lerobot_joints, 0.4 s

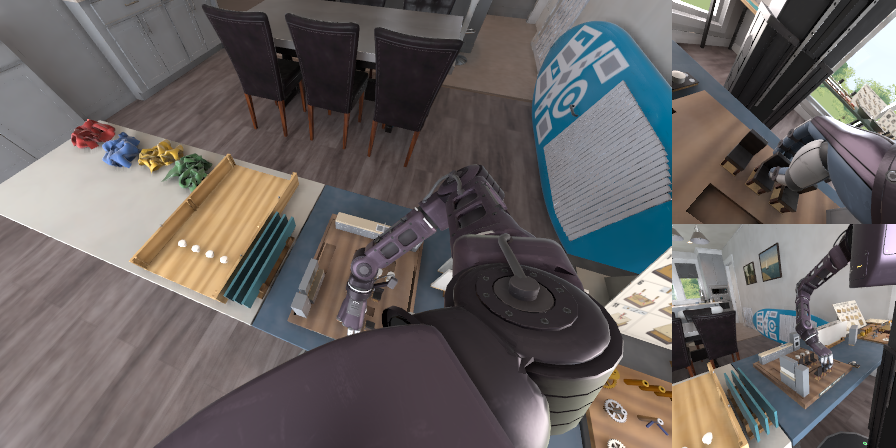R joints 59 47 -125 112 93 -36 -87, 179 -120 73, -6 3 -100, -74 67 6, 11, tips 13 28 105, 20 52 106, 6 51 106, -9 35 47, -19 35 43. Torso joints 802. Base. Head -25 58. Camera 113 -32 749, 48 -22 -85, -42 -91 0
{"j1.pos": 58.5, "j2.pos": 47.4, "j3.pos": -124.5, "j4.pos": 112.2, "j5.pos": 92.5, "j6.pos": -36.3, "j7.pos": -87.4, "grip.pos": 14, "thumb_x.pos": 12.6, "thumb_y.pos": 27.7, "thumb_z.pos": 104.7, "index_x.pos": 20.4, "index_y.pos": 51.7, "index_z.pos": 105.5, "middle_x.pos": 5.9, "middle_y.pos": 51.5, "middle_z.pos": 105.7, "ring_x.pos": -8.6, "ring_y.pos": 35.2, "ring_z.pos": 47.3, "little_x.pos": -18.5, "little_y.pos": 35.4, "little_z.pos": 43.3, "t1.pos": 802.0, "forward.pos": 0.0, "left.pos": 0.0, "turn_left.pos": 0.0, "pan.pos": -24.9, "tilt.pos": 58.0}

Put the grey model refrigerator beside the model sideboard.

{"j1.pos": 60.6, "j2.pos": 48.9, "j3.pos": -124.6, "j4.pos": 115.9, "j5.pos": 91.1, "j6.pos": -37.5, "j7.pos": -84.5, "grip.pos": 46, "thumb_x.pos": 12.6, "thumb_y.pos": 10.5, "thumb_z.pos": 104.6, "index_x.pos": 20.0, "index_y.pos": 68.3, "index_z.pos": 105.6, "middle_x.pos": 5.3, "middle_y.pos": 68.6, "middle_z.pos": 105.6, "ring_x.pos": -8.7, "ring_y.pos": 34.3, "ring_z.pos": 51.7, "little_x.pos": -17.8, "little_y.pos": 33.5, "little_z.pos": 47.9, "t1.pos": 802.1, "forward.pos": -0.2, "left.pos": 0.0, "turn_left.pos": 0.0, "pan.pos": -24.8, "tilt.pos": 58.0}
